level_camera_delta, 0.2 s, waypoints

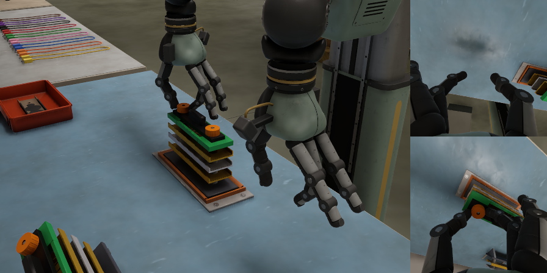R -49 348 857, 0 100 -1, 90 -1 -44, 24, tips 0 -22 145, 23 78 145, 0 19 146, -23 78 145. L 103 340 529, 0 100 0, -64 0 77, 44, tips 0 32 145, 23 -103 129, 0 -30 147, -23 -101 131. Base. Camera 488, -1 45 90, 100 1 0

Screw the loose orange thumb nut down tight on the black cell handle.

R501499500500490500506t500496499i500502499m500505500r500502499 L500500500500500500501t500500500i500500500m500500500r500498498 B500500500
